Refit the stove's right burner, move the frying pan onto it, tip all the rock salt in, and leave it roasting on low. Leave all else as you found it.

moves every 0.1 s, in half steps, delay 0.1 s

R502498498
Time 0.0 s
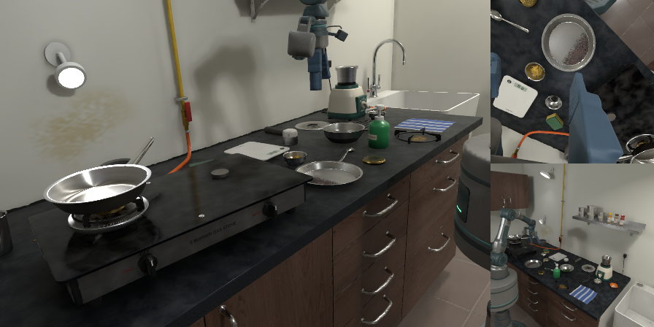C519 R546538513500600500458500409090e624438471

B500497498
B499488492
B499476483
B498463473
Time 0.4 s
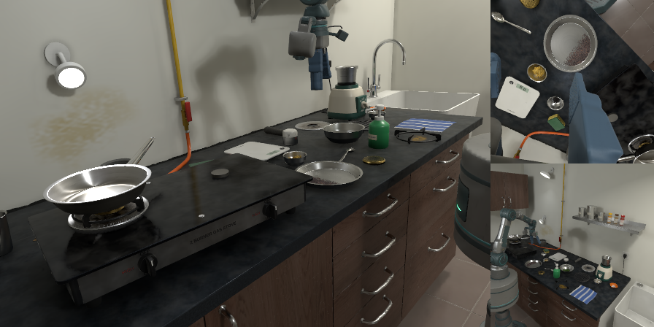C519 R549538519500600501457501410090e626438476

B497452465
B495442459
B495436455
B494432452
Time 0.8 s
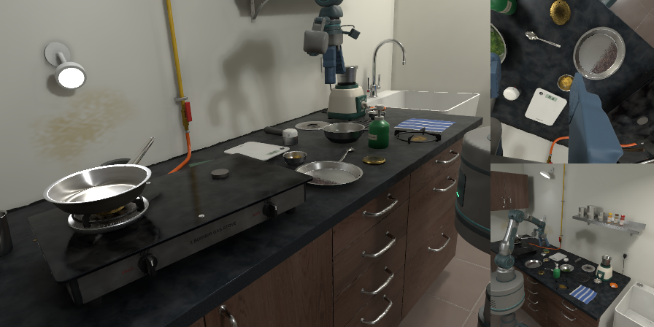C519 R566538546500600501448500414090e636438492

B494430450
B494430450
B495433452
B495438456
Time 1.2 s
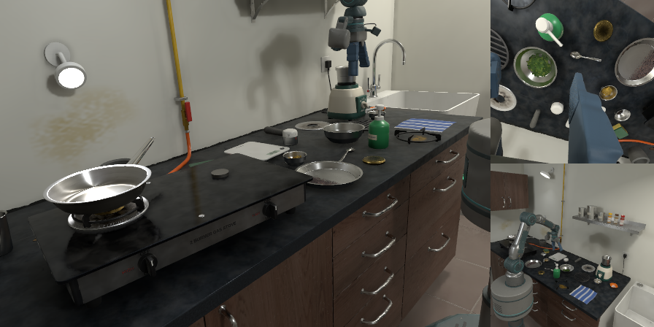C519 R595538583500600500437500422090e657438520

B496446462
B497456469
B498468477
B499480485
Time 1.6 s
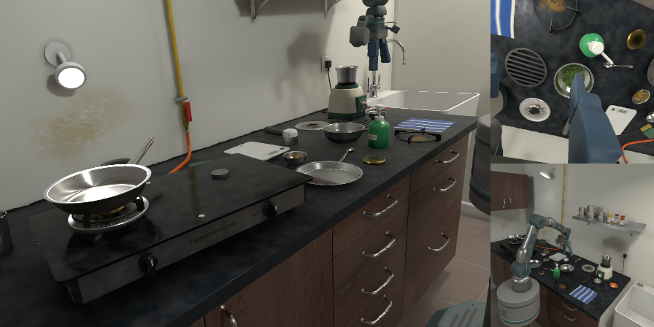C519 R620538608499600500430500429090e676438540

hold
hold
hold
hold
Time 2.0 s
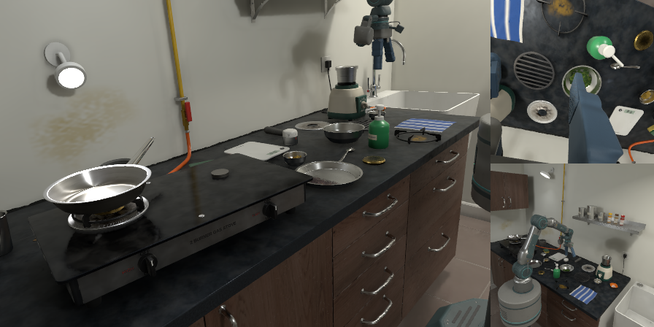C519 R623538611500600500428500430090e680438544

hold
R510502498498506502500
R517506495497514504488
R529514494495522505500
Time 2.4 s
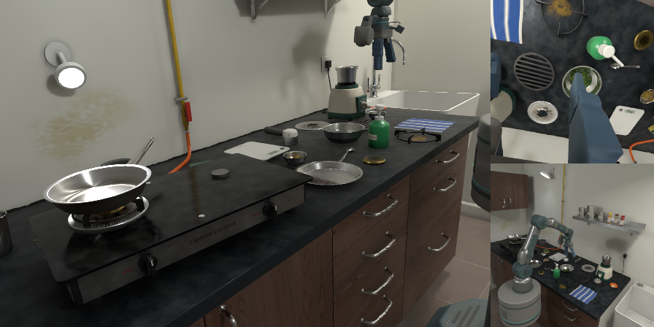C519 R625539611499600499425498433089e681437544

R537520494493530505480
R541530494489534506500
R539536494489536506491
R535542493489538504500
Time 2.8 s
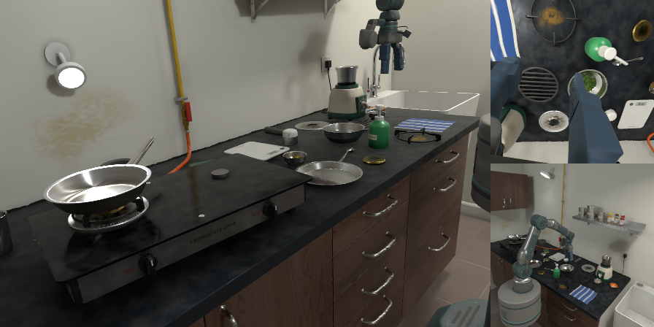C519 R632545610493600494413491452060e684437545

R531544493489538504491
R529546492487538504500
R529546492487536504491
R529546494488536502500
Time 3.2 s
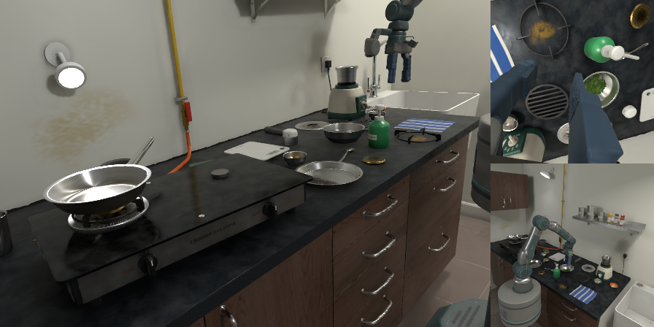C519 R637553610489599488404486474047e685438548

R529546494486536502491
R527546494486536502500
R527546494486536502487
R527546494486536500500
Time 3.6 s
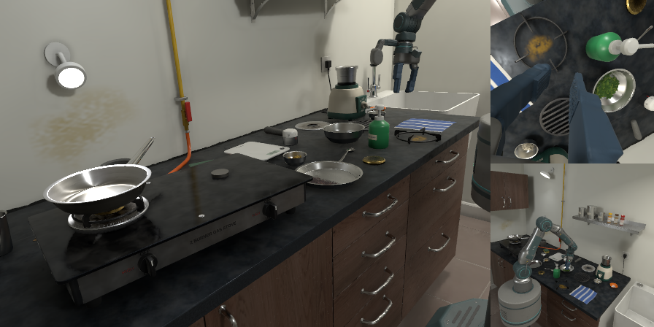C519 R644564609482597481402483504020e686441556

R527546494484536500500
R527546494484536500500
R528546492484536500500
R529544492484534498500
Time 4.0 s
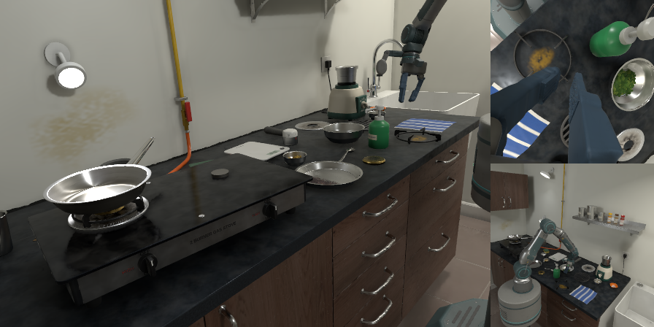C519 R648573608478594476405485527020e687444562

R531544493482534497500
R533540493482534497500
R535538493482534497500
R537530494482532497500
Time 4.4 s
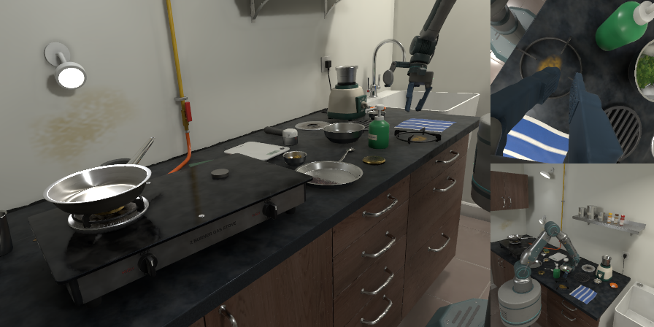C519 R656583608472591469416492554020e690449572

R536524491484528496500
R529514492488522496500
R521508493492514497500
R510502498496506499500
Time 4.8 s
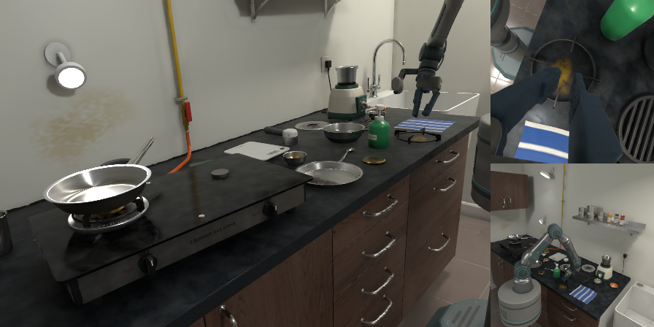C519 R661587607468589466425499566020e693452575

R502500498498502500500
hold
hold
hold
hold
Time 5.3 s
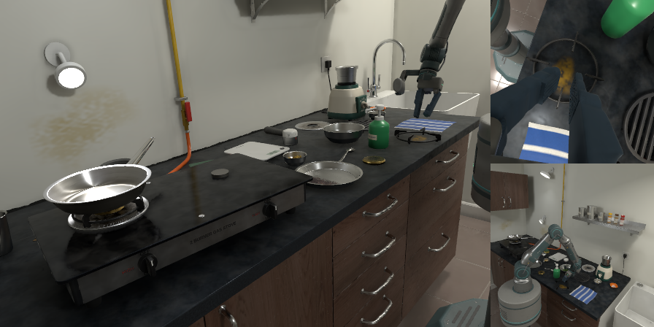C519 R662588607468588465426500568020e694453577

hold
R501494496
hold
hold
R501498496
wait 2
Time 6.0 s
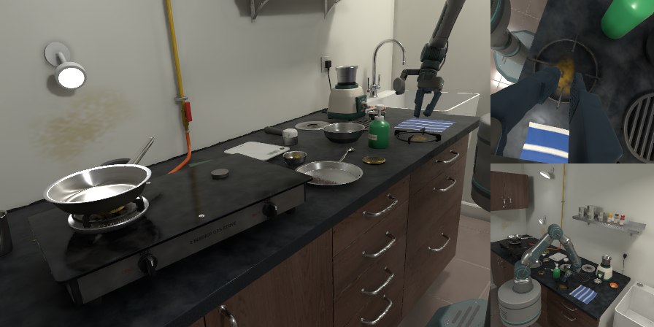C519 R662587606468588465426500568020e694452576

R490510486
R480526473
R464546456
R457556449
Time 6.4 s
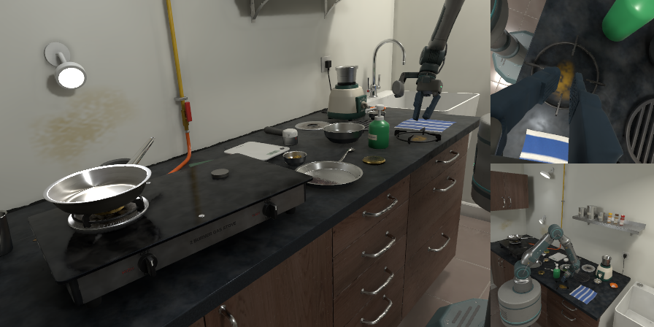C519 R659592602468588465426500568020e691454578

R459554449
R466544456
R475534466
R480526471
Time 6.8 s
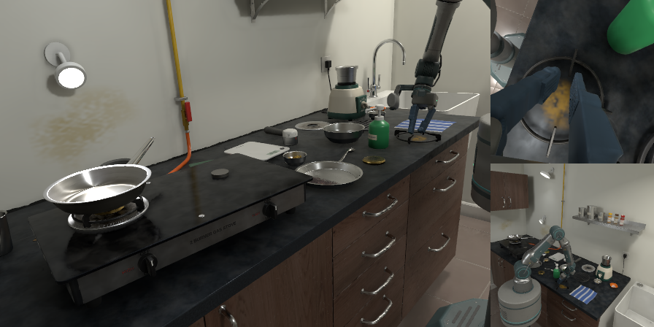C519 R652601594468588465426500568020e686457580

R484520475
R487516478
R492510485
hold
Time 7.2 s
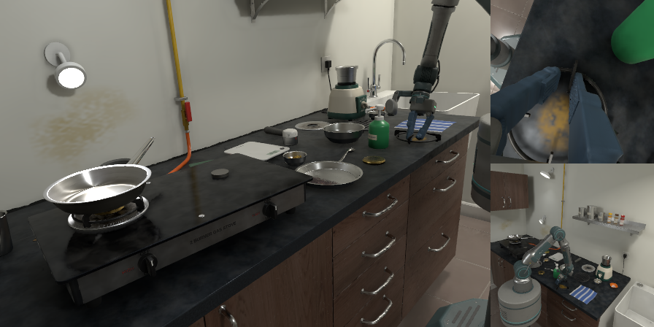C519 R649606590468588465426500568020e682460581

hold
R500498498500500500481
hold
hold
hold
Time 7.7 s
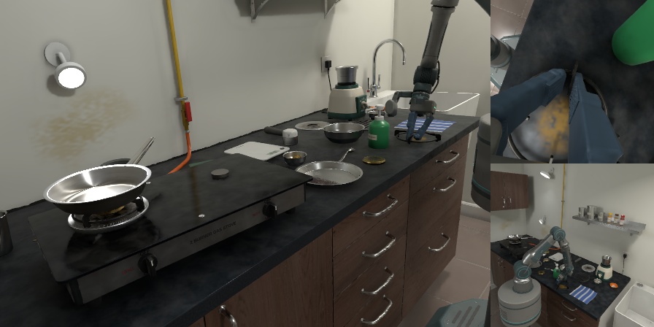C519 R648606590468588465426500568004e681460582

hold
hold
R498480500
R497462504502498500500
